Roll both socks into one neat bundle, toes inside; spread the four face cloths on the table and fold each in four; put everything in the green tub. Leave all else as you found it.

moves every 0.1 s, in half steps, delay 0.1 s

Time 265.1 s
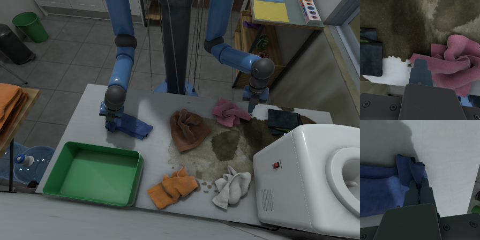C563 R416688343463593499407463496007e439638423 L589671347514597480407520531000e548641427

R488504500501496465500
R488506500501494465500
R485510499504494467500
R485514499504494467500
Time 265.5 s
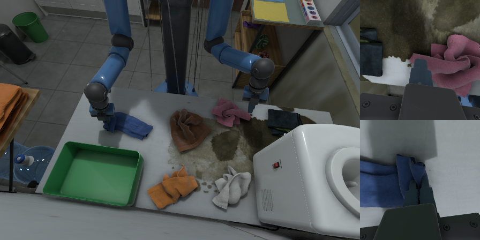C563 R413689343485599499401485492007e436638422 L589671347514597480407520531000e548641427

R485516497504494467500
R484518499506494468500
R484518499506494468500
R485518499504494469500
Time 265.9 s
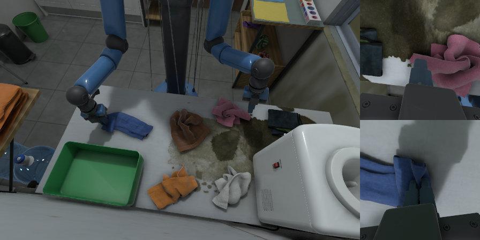C563 R409693342513599503402513487007e428635415 L589671347514597480407520531000e548641427

R489514498503496473500
R492510500502496481500
R496504501500498490500
R498502500
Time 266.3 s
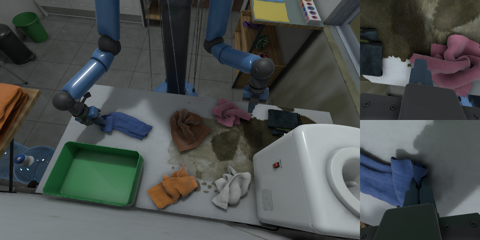C563 R407696342529595505406530484007e424633411 L589671347514597480407520531000e547641427

hold
hold
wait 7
R498500500500500502527
R498496500
